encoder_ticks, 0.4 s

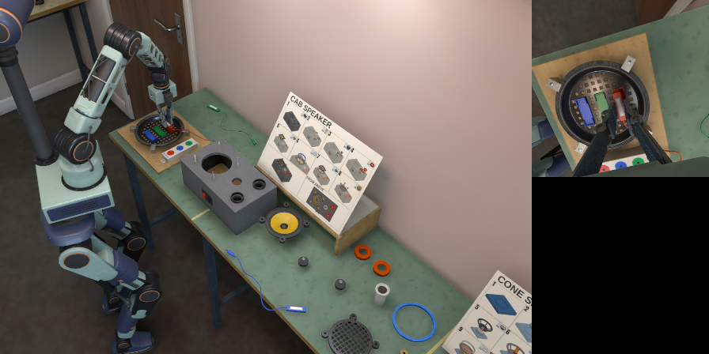R joints -27 42 21 104 -22 39 -48, 386 338 58, -1 0 -100, 95 32 -1, 16. Torso joints 367. Base. Camera 124 -1408 1532, 26 64 -72, 93 -37 1
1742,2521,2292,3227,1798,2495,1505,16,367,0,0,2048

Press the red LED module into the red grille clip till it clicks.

1743,2526,2290,3226,1795,2485,1505,0,367,0,0,2048
